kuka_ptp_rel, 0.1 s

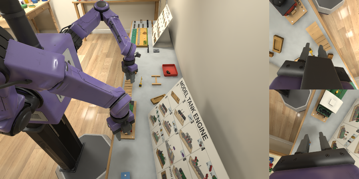R joints 154 14 21 128 -26 -43 108, 387 -161 131, 0 0 -100, 78 63 0, 36. L joints 129 64 40 132 -63 -81 -51, 378 241 97, 0 0 -100, -72 70 0, 33. Torso joints 735. Base. Camera 479 -485 701, -8 72 -69, 100 7 -3

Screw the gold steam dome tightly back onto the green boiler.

END
